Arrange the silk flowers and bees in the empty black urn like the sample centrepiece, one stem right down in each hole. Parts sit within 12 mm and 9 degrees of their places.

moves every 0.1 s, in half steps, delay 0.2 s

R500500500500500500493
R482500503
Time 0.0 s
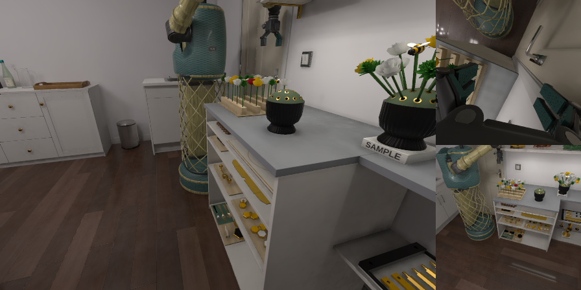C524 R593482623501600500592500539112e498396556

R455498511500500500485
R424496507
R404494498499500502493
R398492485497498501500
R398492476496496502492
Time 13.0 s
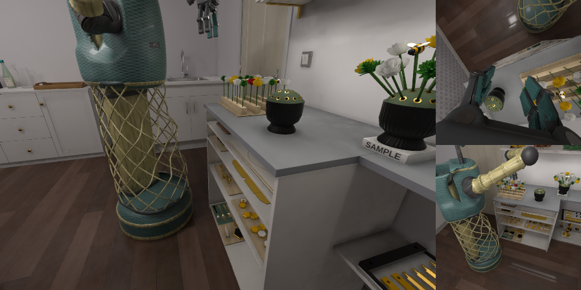C524 R494475493506598481543515589062e419393408

R497498501 B510502547
B509502544
R500500500 B507502538
B506502535
B506502530
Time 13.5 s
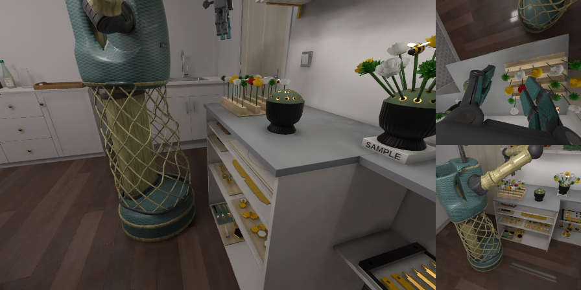C524 R512475515509598483524515596062e459393418

B505502525
B504502520
B503502516
R497498498 B502502512
B500502507
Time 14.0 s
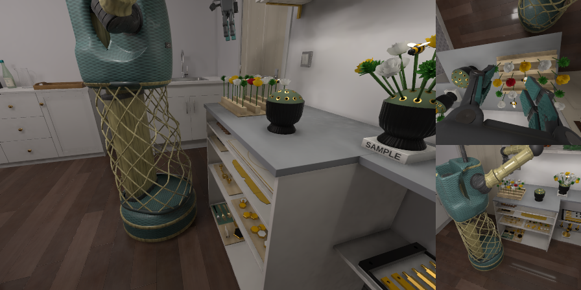C524 R517475525511598484516515598062e472393423

hold
hold
hold
hold
R502500501
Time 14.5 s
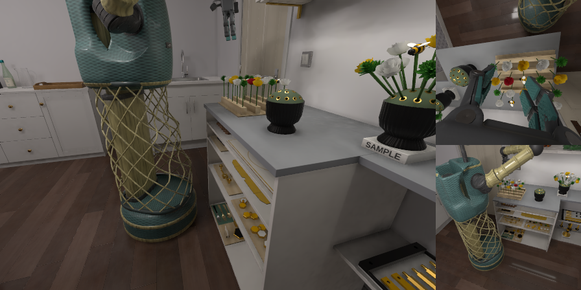C524 R518474527511598484514514598062e475393424

hold
hold
R496518523503494499500 B500500500
R494540547504488500500
R492560567505484499500
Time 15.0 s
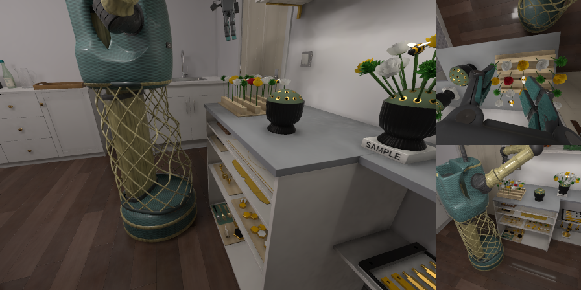C524 R518475527511598484514514598062e475393425

R487568578508480498500
R484570581508478498500
R485572582509478496500
R487574583509478496500
R487574583509478496500e557550561
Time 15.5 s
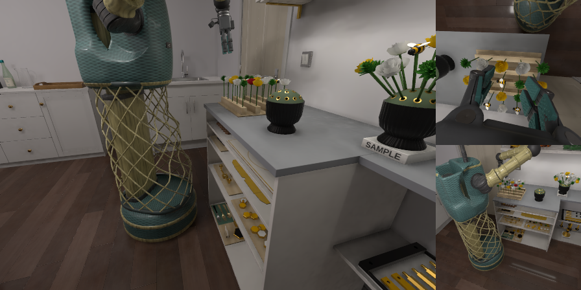C524 R515492547515599492496508600062e488400436

R487572583509480496500e555552557
R486570580509480496500e550550561
R490558566507482495500e539540553
R492544551506486497500
R495522525
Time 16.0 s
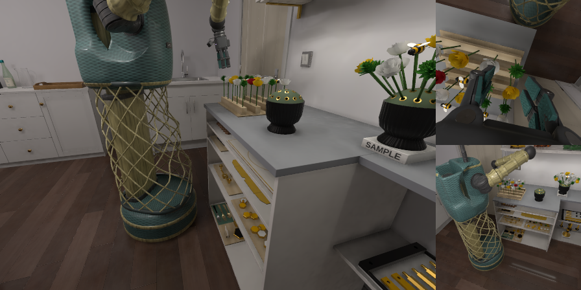C524 R511513570519598503476502597062e505414456

R499506506
R500498500501500498500
hold
R502500501
R507506495
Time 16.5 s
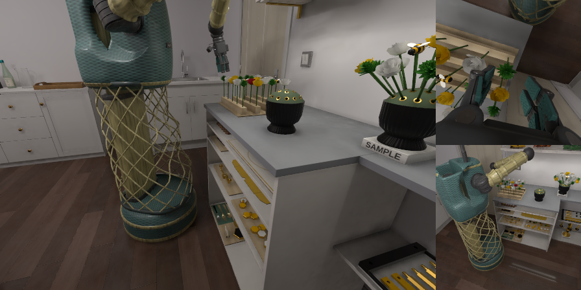C524 R511516574520598505473500596062e507416459

R513512489
R511520493
R504528498
R501540498
R503548499
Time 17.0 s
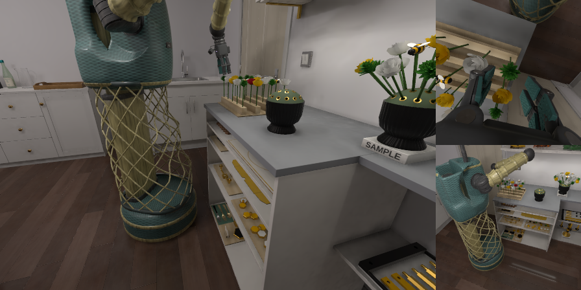C524 R513520572520598506473500596062e508418458

R503544499e511536504
R501534498500500500468e508528498
R500520500
R499508502
hold
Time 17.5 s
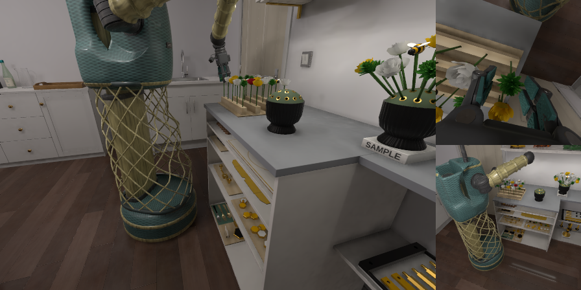C524 R514530572520598505473500596047e510425459

hold
hold
hold
R500482500
R500456500
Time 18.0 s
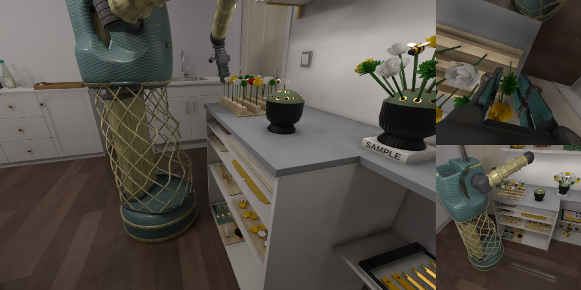C524 R513530572520598505473500596032e510425460

R499438497502500501500
R494440490503502502500
R490452464505506507500e471486442
R487466439509508512500
R488476417512512516500
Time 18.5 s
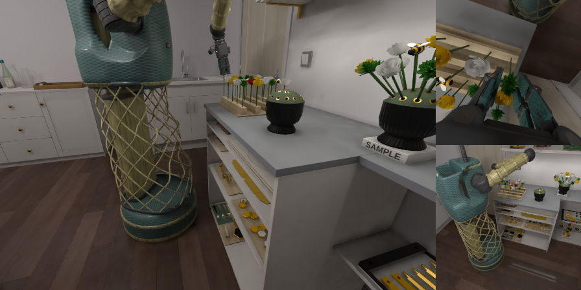C524 R513518570519598507474498597031e507418456

R491480403513514517500
R501482399513516517500
R511484400513516514500e418532381
R522484402512514511500e417536392
R531486398512514511500
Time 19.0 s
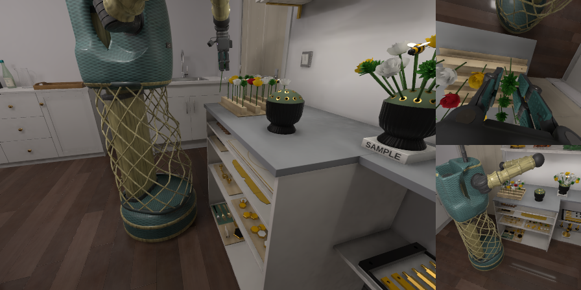C524 R512511543506598518489483598031e486423419

R533488399510514510500
R532490401508514509500
R535490400508514509500
R536490401508514509500
R537490399508514509500
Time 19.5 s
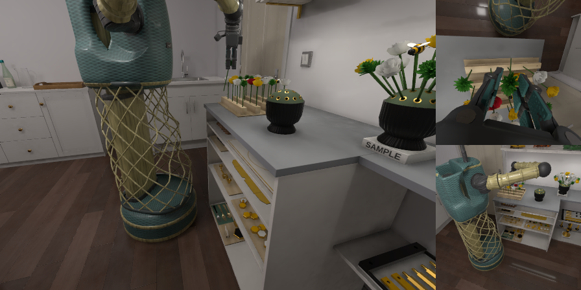C524 R520508514499596528504472596031e462430396

R536492401508514509500
R535492403507514511500
R537492404506514510500
R539492405507512508500
R538492406507512508500e467524481
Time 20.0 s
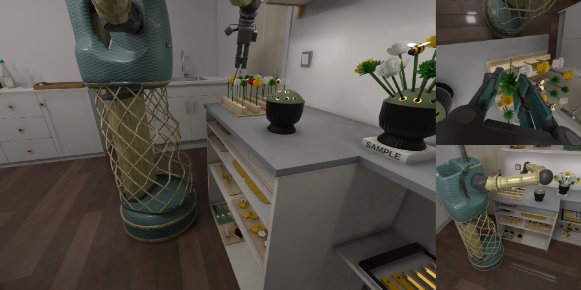C524 R530505486494593536520465592031e446436385

R541492406507514508500e472522484
R544496403507514508500e476512489
R547494402508514507500
R546494404509514508500
R547494407508514509500
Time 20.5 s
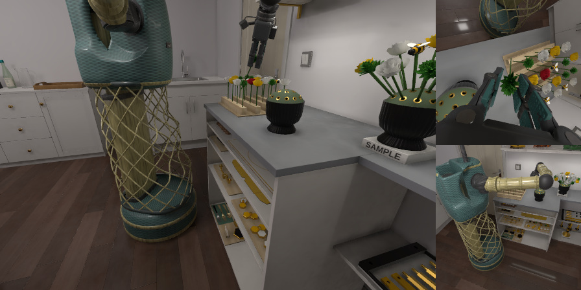C524 R542504459492589545534460585031e439441381

R548496405507514508500
R549496408508514507500
R550496406508516507500
R551498407507516508500
R552502410507514508500
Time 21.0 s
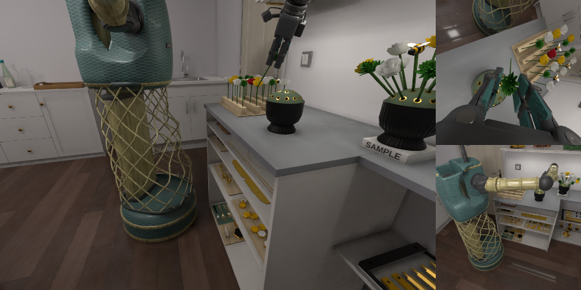C524 R555502432492584554549456576031e442443382

R551506416507514508500
R549508422506514506500
R548512429504512505500
R548516433504512505500
R541516450502510504500
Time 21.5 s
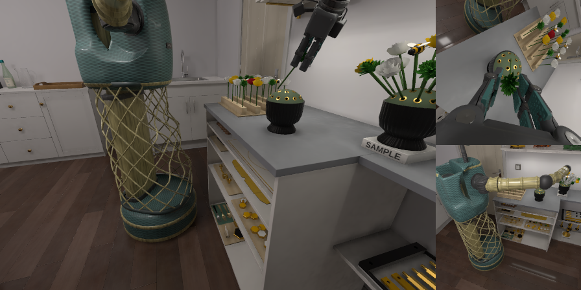C524 R568504408493579561561455565031e454447388

R532514465501508503500
R516506484
R504502498498502499500
R500498504
hold
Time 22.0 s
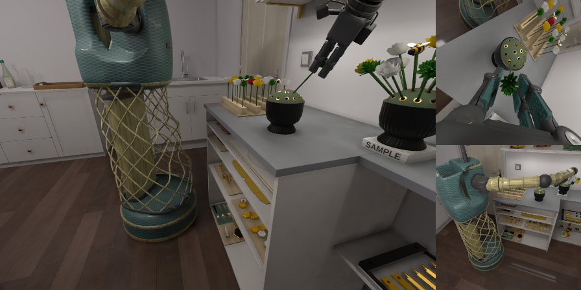C524 R575507399495577563566455561031e462450393

hold
hold
R500498504
R500498504
hold
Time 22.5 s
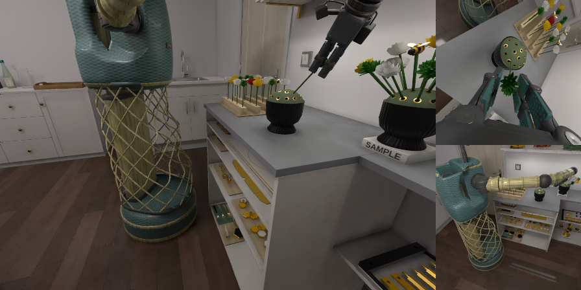C524 R575507400495578563566455561031e462450392

hold
R505508499
R510516494
R509516496
R505510499
R503512506
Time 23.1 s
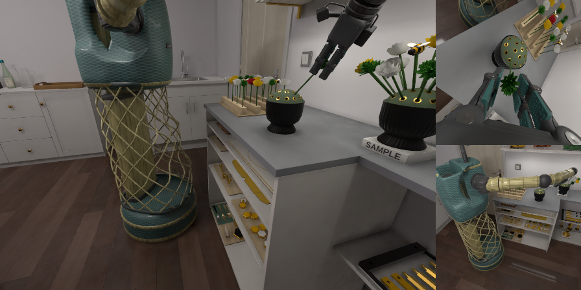C524 R576509399495578563566455561031e463451393

R501516514
R498522520
R494522522
R491522523503502499500
R491522523
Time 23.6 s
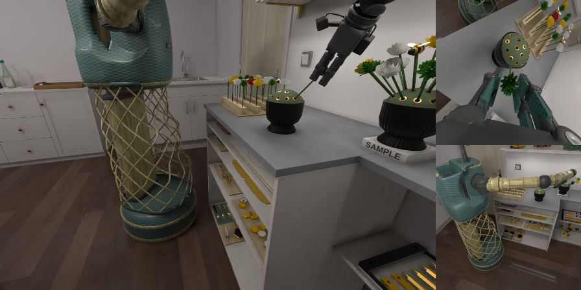C524 R577514402495578563566455561031e463453393

R493518519
R496512514502500501522
R499510506
R500510504
R500504500
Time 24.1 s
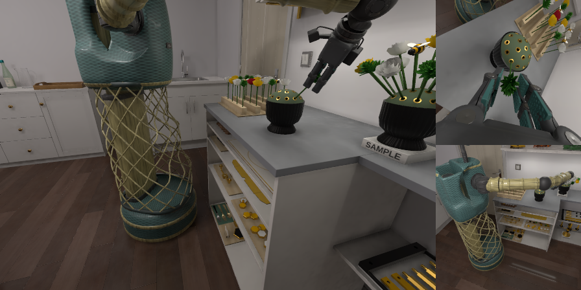C524 R575519406496576564566454559040e461456392

R500500500
hold
hold
hold
hold
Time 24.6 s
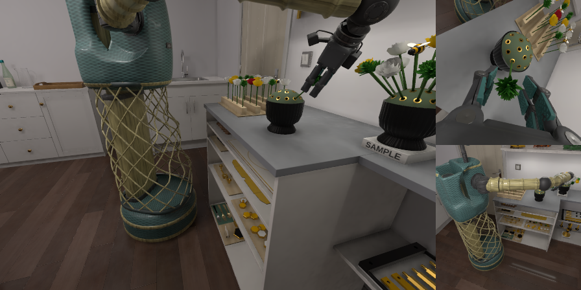C524 R575520406496576564566454559053e462456392

hold
hold
R499498502
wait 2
R501480482
R504460465
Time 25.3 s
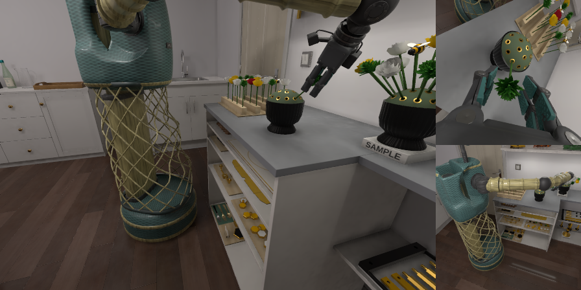C524 R575520406496576564566454559053e462456392

R500452468498500499500
R491454483496500500500
R477458512490500501500
R465466545483498502500
R462476570481496501500
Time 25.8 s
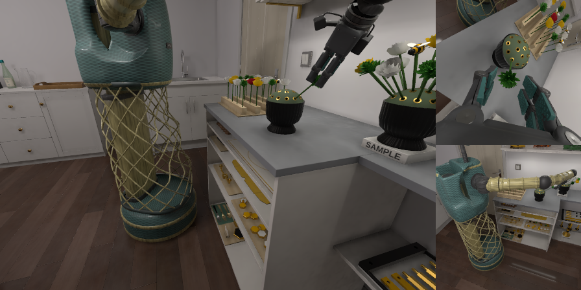C524 R574510399496578563566455560053e459450391

R464488590482496499509
R472500604481496496500
R478506605481496496500
R480508606481494496500
R481510609481494496500
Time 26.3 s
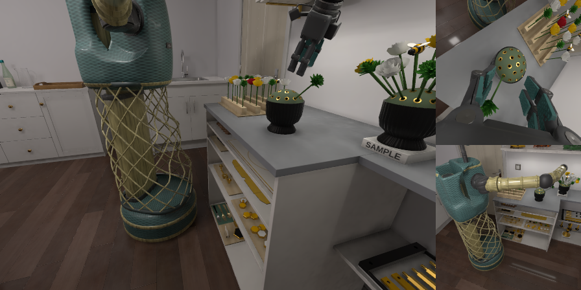C524 R566507422496588547564466569062e449442386

R483510610483494497500
R482510607483494497500
R482512607483494497500
R482512607483494497500
R481510609481494496500
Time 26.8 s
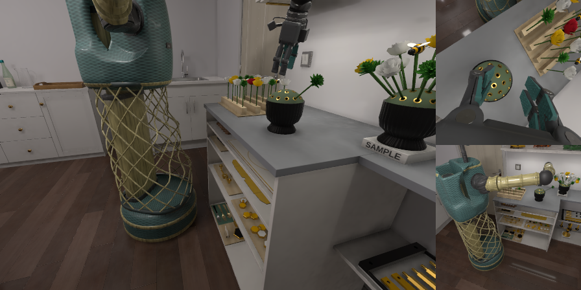C524 R561509448497595532559476577062e452437388

R482510607481494496500
R482510607483494497500
R480510606483494497500
R480510606483492497500
R481508605482494499500
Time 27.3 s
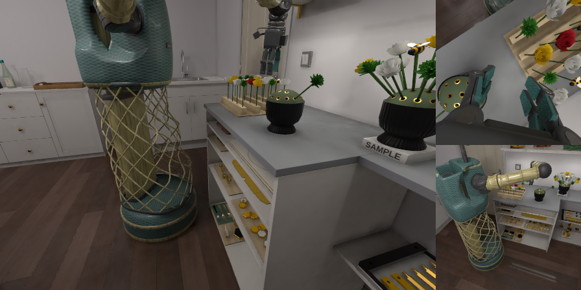C524 R556513481499599514554489584062e468427401

R484506588485496498500
R488506565489496498500
R493504533
hold
R501500498500500500500
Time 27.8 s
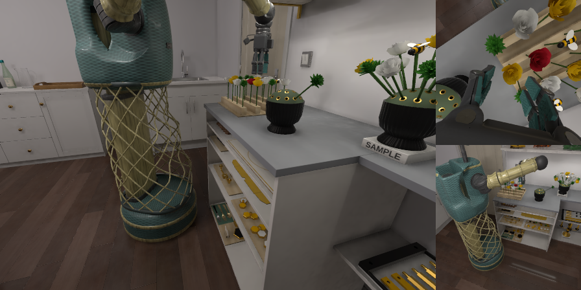C524 R552515504500600500549500587062e481421414

hold
R502502501
R501520498
R500540493
R501554494
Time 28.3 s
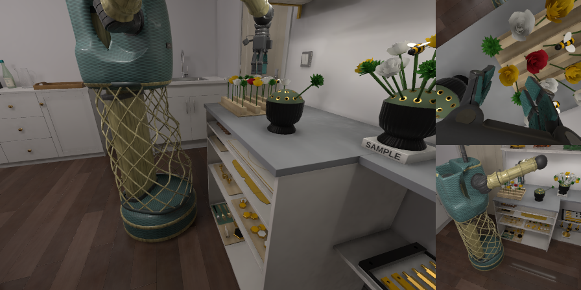C524 R552516504500600500549500587062e481421414

R502558497e511536497
R499552502
R499542502500500500470
R500524500
R500508500
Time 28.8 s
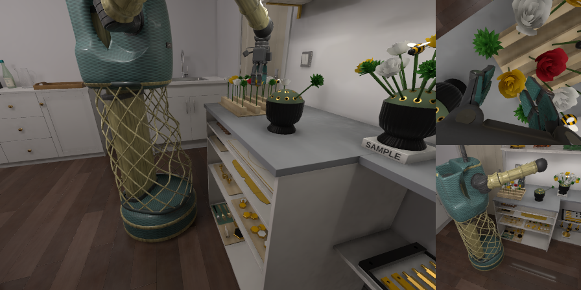C524 R552530503500600500549500587062e484429414

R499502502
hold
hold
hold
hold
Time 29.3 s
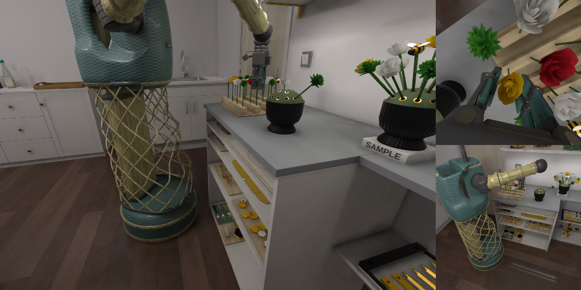C524 R552532503500600500549500587036e484430415

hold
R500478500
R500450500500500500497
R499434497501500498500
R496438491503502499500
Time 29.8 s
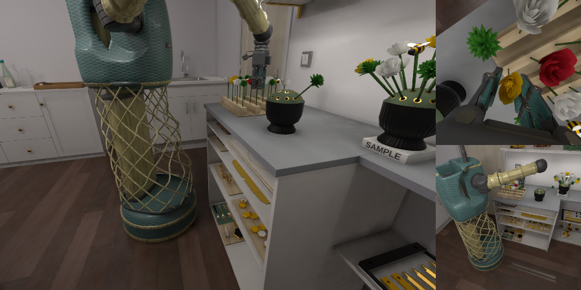C524 R552529502500600500549500587034e483427414

R498450464510504499500
R498464436517506498500
R495472412523510497500
R493474399525512496500
R494476395527512497500
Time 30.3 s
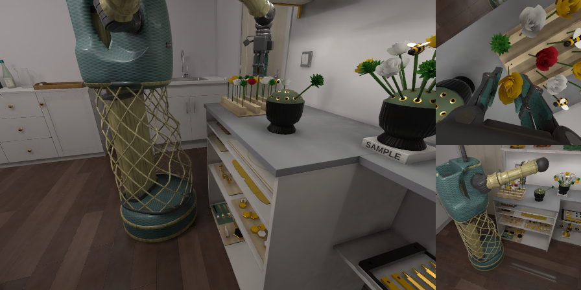C524 R551515493502600509552491585034e468426401

R496480394528510500500
R495482396526510499500
R494484395526512499500
R494480395528512500500
R495478393528510500500
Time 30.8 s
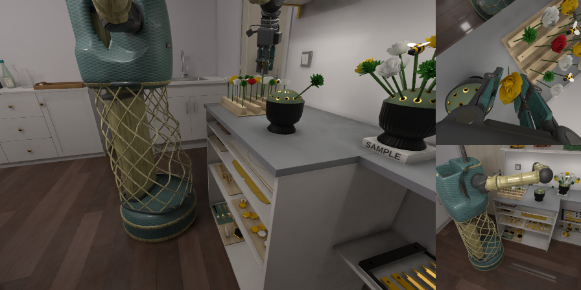C524 R550510466506595531560472575032e446434386

R494478398527510502500
R497480401527510502500
R499484402525510501500
R501490406522508501500
R504498410521508500500
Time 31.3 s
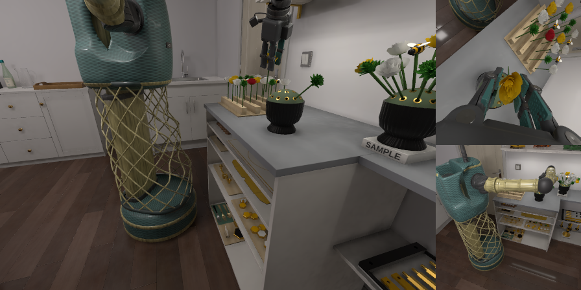C524 R548504434510582556567453557032e425444376

R509506413519510499500
R513514413515510497500
R515520418513508498500
R514518436510508499500
R510514455507506500500
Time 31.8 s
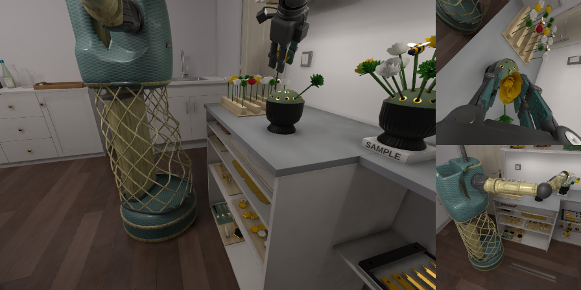C524 R550505408516571569571443542032e422450375

R504506477
R502500497501502498500
hold
hold
hold
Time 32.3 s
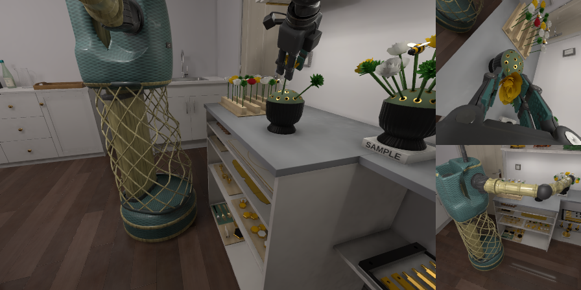C524 R552508400519567572572441536032e423452375

hold
R508504498
R516510496
R518510497
R513508501
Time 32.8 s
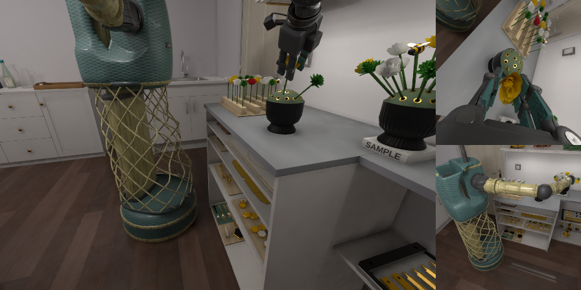C524 R553509399519567572572441536032e425452376

R510510506
R508516514
R507520520
R505522524501500498500
R504524525504502498500
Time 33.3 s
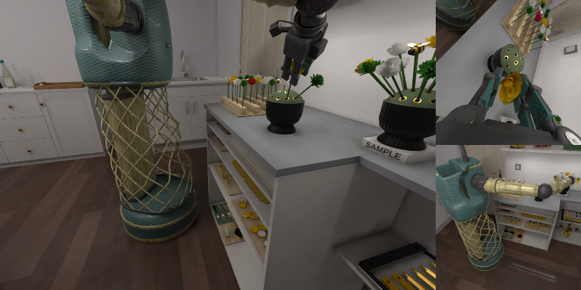C524 R556513401519567572572441536032e429453377

R502526524504502498500
R501520519
R502512513503502499521
R499508506
R498506499500500500500
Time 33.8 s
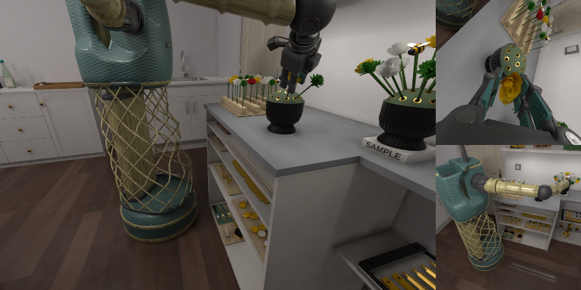C524 R557519406521565573571439534032e429455377

hold
hold
hold
hold
R499500502
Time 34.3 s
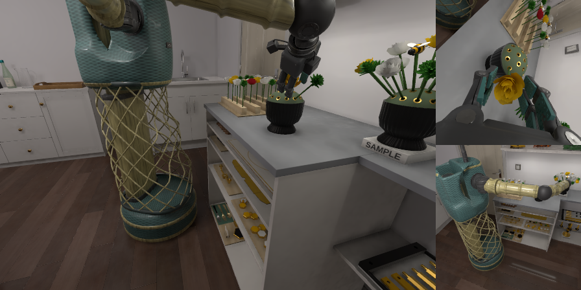C524 R557520406521564574572439533053e429456377

hold
hold
hold
R496482484
R489466466
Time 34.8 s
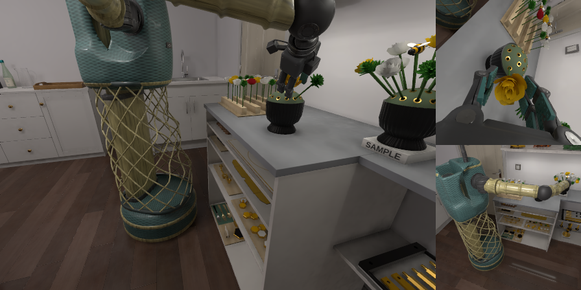C524 R557520406521564574572439533053e429456377

R483458462497502501500
R480458475492502502500
R476462505484504507500
R479470536478508510500
R484478564472510512500
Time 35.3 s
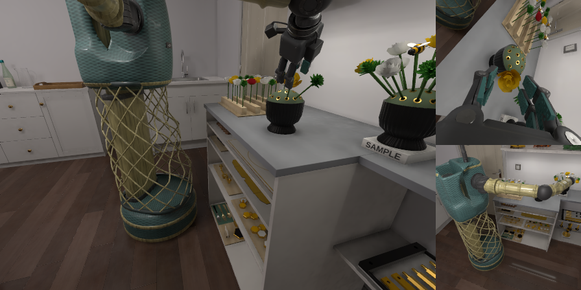C524 R553511398521568571573441535053e425453376

R490488582470510513500
R502496593466510511500
R510502598464512510509e531466511
R515506601465512508500e542464515
R516508600466510506500e557462521
